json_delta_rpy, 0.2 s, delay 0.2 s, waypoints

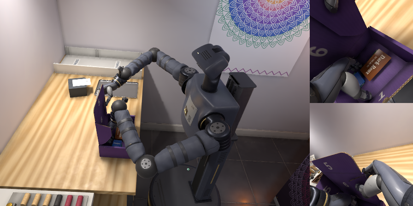R 558 -130 1038, 13 87 -47, 99 -16 -2, 3, tips 16 30 123, 24 48 124, 4 47 124, -12 48 120, -28 49 109. L 479 -15 897, -42 18 -89, -82 35 45, 83, tips 15 1 125, 21 -96 126, 4 -98 126, -13 -97 122, -28 -99 105. Base. Camera 522 846 1834, -19 -76 -62, -98 17 9

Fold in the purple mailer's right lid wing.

{"right": {"position": {"x": -2.0, "y": 0.3, "z": -4.0}, "rotation": {"roll": -0.1, "pitch": 0.1, "yaw": 0.0}, "grip": 0.00, "thumb": {"thumb_x": 0.1, "thumb_y": 30.4, "thumb_z": -12.1}, "index": {"index_x": -4.8, "index_y": -15.9, "index_z": -9.0}, "middle": {"middle_x": 0.4, "middle_y": -8.6, "middle_z": -4.9}, "ring": {"ring_x": 1.0, "ring_y": -1.9, "ring_z": -0.6}, "little": {"little_x": 0.1, "little_y": -0.1, "little_z": 0.0}}, "left": {"position": {"x": -23.2, "y": -16.2, "z": 90.0}, "rotation": {"roll": -0.8, "pitch": -3.7, "yaw": 1.0}, "grip": 0.63, "thumb": {"thumb_x": 0.0, "thumb_y": -5.2, "thumb_z": -0.1}, "index": {"index_x": -0.3, "index_y": 2.3, "index_z": -0.2}, "middle": {"middle_x": 0.0, "middle_y": 7.0, "middle_z": 0.0}, "ring": {"ring_x": 0.0, "ring_y": 6.5, "ring_z": 0.0}, "little": {"little_x": 0.0, "little_y": 5.0, "little_z": 2.0}}, "base": {"forward": 0.1, "left": 0.0, "turn_left": 0.0}}
